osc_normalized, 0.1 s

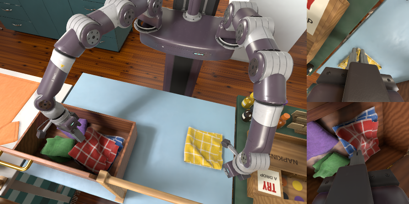R 599 -329 911, 16 38 -91, 16 90 40, 2. L 549 298 869, -8 -1 -100, 58 -82 -4, 13. Base. Camera 810 39 1657, -53 -14 -84, -27 96 1

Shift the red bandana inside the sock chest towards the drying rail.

[0.000, 0.007, 0.018, -0.005, -0.010, 0.014, 0.94, 0.000, 0.000, 0.000, 0.000, 0.000, 0.000, 0.73, 0.000, 0.000, 0.000]
